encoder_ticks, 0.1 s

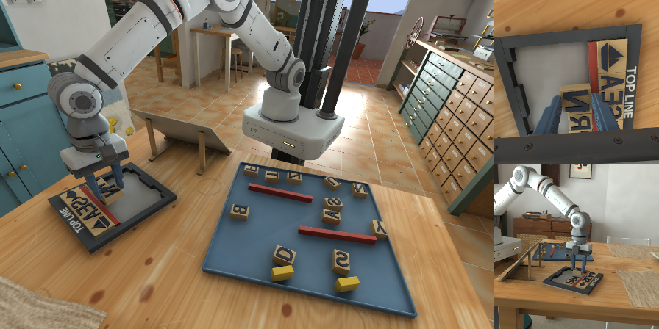R joints 8 49 76 0 54 -96, 705 -95 63, 1 0 -100, 100 -4 1, 41. Torso joints 422. Base. Camera 865 386 460, -68 -43 -59, -58 81 8
2143,2608,2914,2049,2666,953,41,422,0,0,2048

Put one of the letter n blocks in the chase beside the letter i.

2143,2622,2917,2049,2649,952,33,422,0,0,2048
